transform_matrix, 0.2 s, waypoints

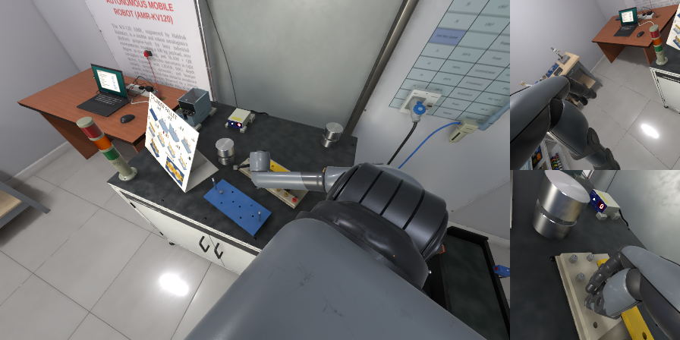R 491 -470 49, 2 -2 -100, 70 -72 3, 5, tips 17 35 124, 24 54 125, 6 58 124, -13 40 61. L 429 391 634, 0 0 -100, -100 0 0, 96, tips 17 13 122, 29 -106 123, 6 -107 125, -18 -107 121. Base. Head -47 51. Camera 103 -56 755, 43 -46 -78, -73 -68 0
right matrix: 0.718 0.696 0.019 0.491 0.696 -0.718 -0.017 -0.470 0.002 0.026 -1.000 0.049; gripper: 0.005; thumb: 0.017 0.035 0.124; index: 0.024 0.054 0.125; middle: 0.006 0.058 0.124; ring: -0.013 0.040 0.061
left matrix: 0.000 -1.000 -0.001 0.429 -1.000 0.000 0.000 0.391 0.000 0.001 -1.000 0.634; gripper: 0.096; thumb: 0.017 0.013 0.122; index: 0.029 -0.106 0.123; middle: 0.006 -0.107 0.125; ring: -0.018 -0.107 0.121
base: 0.000 0.000 0.000
head: -0.820 0.890

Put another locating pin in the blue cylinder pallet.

right matrix: 0.718 0.696 0.018 0.490 0.696 -0.718 -0.017 -0.450 0.001 0.025 -1.000 0.070; gripper: 0.000; thumb: 0.018 0.045 0.121; index: 0.023 0.049 0.123; middle: 0.006 0.053 0.122; ring: -0.013 0.040 0.058
left matrix: 0.000 -1.000 0.000 0.429 -1.000 0.000 0.000 0.392 0.000 0.000 -1.000 0.634
head: -0.821 0.889
